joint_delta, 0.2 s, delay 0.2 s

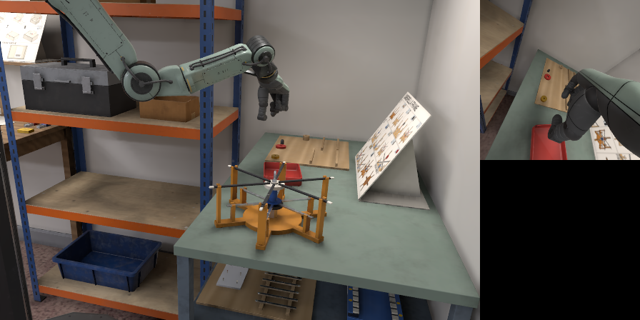R joints 14 28 82 27 -82 -42, 717 -41 178, 2 3 -100, 85 53 4, 28, tips 22 23 129, 22 89 130, 8 53 89, -14 49 79. Torso joints 781. Base. Camera 27 -1143 470, 44 84 -32, 89 -46 3

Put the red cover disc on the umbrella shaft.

R500494515500493503501t500500500i499500501m499500500r500500500 B539499470
